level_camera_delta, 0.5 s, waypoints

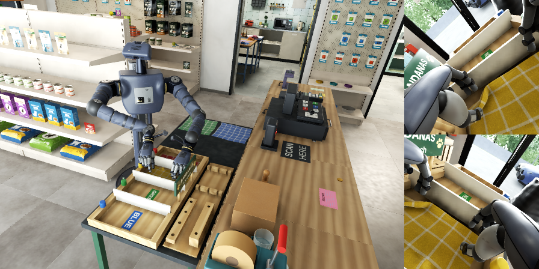R -231 865 1149, 20 94 -27, -17 -24 -96, 19, tips 15 23 125, 15 70 126, 6 44 74, -10 40 66, -21 39 59. L -89 865 1096, -9 97 -22, 37 24 90, 33, tips 15 -23 124, 24 -70 125, 6 -71 126, -10 -40 66, -22 -39 59. Base. Camera 929, 3 49 87, 100 -5 0

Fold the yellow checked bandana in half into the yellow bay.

R488489485488514497501t500500500i500500500m500500499r500500500l501500500 L497488482489496502501i500500500m500500500r500500500l500500500 B500500500
